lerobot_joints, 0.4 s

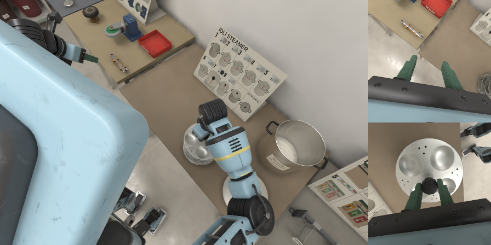R joints 73 27 -61 94 -116 106 166, 480 -143 165, 0 -1 -100, -95 31 0, 32. L joints 68 73 -36 131 -114 94 57, 433 372 350, 56 9 -82, 17 -99 0, 55. Torso joints 501. Base. Camera 207 -203 852, 36 22 -91, 55 -83 2
{"right_j1.pos": 72.5, "right_j2.pos": 26.8, "right_j3.pos": -61.3, "right_j4.pos": 94.1, "right_j5.pos": -115.8, "right_j6.pos": 105.7, "right_j7.pos": 165.6, "right_grip.pos": 30, "left_j1.pos": 68.2, "left_j2.pos": 73.2, "left_j3.pos": -36.4, "left_j4.pos": 130.7, "left_j5.pos": -114.0, "left_j6.pos": 94.3, "left_j7.pos": 57.0, "left_grip.pos": 50, "t1.pos": 501.0, "forward.pos": 0.0, "left.pos": 0.0, "turn_left.pos": 0.0}

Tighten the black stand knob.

{"right_j1.pos": 72.4, "right_j2.pos": 26.8, "right_j3.pos": -61.6, "right_j4.pos": 94.6, "right_j5.pos": -116.3, "right_j6.pos": 105.4, "right_j7.pos": 165.4, "right_grip.pos": 40, "left_j1.pos": 68.3, "left_j2.pos": 73.2, "left_j3.pos": -36.3, "left_j4.pos": 130.7, "left_j5.pos": -114.0, "left_j6.pos": 94.3, "left_j7.pos": 57.0, "left_grip.pos": 50, "t1.pos": 500.8, "forward.pos": 0.0, "left.pos": 0.2, "turn_left.pos": 0.0}
